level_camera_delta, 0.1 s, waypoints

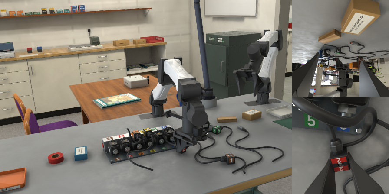R 107 532 1052, -1 100 1, 77 0 64, 27. L 475 438 1412, -50 70 -51, 64 -10 -76, 75. Camera 551, -2 29 96, 100 6 0

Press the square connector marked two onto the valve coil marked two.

R500480495500500500490 L500500500
